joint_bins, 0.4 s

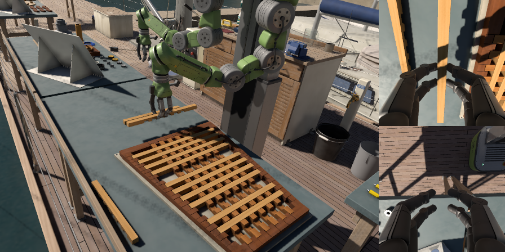R joints 72 -11 71 52 122 145 -40, 215 -608 85, 0 0 -100, 0 100 0, 23, tips 18 -19 146, 18 19 146, -18 19 146, -18 -19 146. L joints -23 -5 55 65 114 154 48, 474 29 70, 0 2 -100, -1 100 2, 11, tips 18 14 146, 18 -13 146, -18 -14 146, -18 14 146. Torso joints 741. Base. Camera 992 885 633, -53 -67 -52, -81 58 7

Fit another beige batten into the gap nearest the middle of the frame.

128 129 128 128 128 128 128 46 128 128 128 128 128 128 128 128 128 128 128 128 167 113 145 125 123 126 88 1 128 128 128 128 128 128 128 128 128 128 128 128 128 128 128 128
